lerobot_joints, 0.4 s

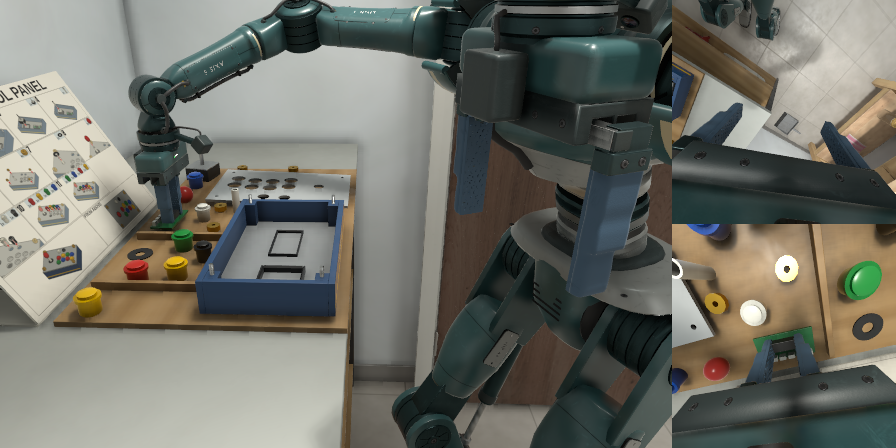R joints 96 45 -118 67 -76 71 -137, 555 -365 34, -1 0 -100, 42 91 0, 29. L joints 107 71 -80 124 -70 109 -123, 335 289 255, 0 0 -100, 0 100 0, 110. Torso joints 407. Base. Camera 546 537 401, -29 -86 -42, -95 32 -1
{"right_j1.pos": 96.4, "right_j2.pos": 45.4, "right_j3.pos": -118.0, "right_j4.pos": 67.4, "right_j5.pos": -76.0, "right_j6.pos": 70.6, "right_j7.pos": -136.7, "right_grip.pos": 26, "left_j1.pos": 107.4, "left_j2.pos": 70.7, "left_j3.pos": -79.8, "left_j4.pos": 123.7, "left_j5.pos": -69.6, "left_j6.pos": 108.5, "left_j7.pos": -123.2, "left_grip.pos": 100, "t1.pos": 407.0, "forward.pos": 0.0, "left.pos": 0.0, "turn_left.pos": 0.0}

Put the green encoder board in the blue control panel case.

{"right_j1.pos": 105.0, "right_j2.pos": 50.6, "right_j3.pos": -117.4, "right_j4.pos": 84.0, "right_j5.pos": -78.4, "right_j6.pos": 75.5, "right_j7.pos": -126.0, "right_grip.pos": 0, "left_j1.pos": 107.4, "left_j2.pos": 70.7, "left_j3.pos": -79.8, "left_j4.pos": 123.6, "left_j5.pos": -69.6, "left_j6.pos": 108.5, "left_j7.pos": -123.2, "left_grip.pos": 100, "t1.pos": 407.0, "forward.pos": 0.0, "left.pos": 0.0, "turn_left.pos": 0.0}
